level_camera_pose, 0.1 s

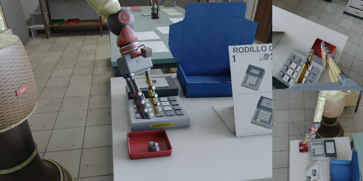R 36 373 561, 30 88 -38, -81 2 -59, 32. Camera 489, -1 48 88, 100 2 0
R509593390530588462419502441032

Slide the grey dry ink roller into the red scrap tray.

R508599382525587457413501451032
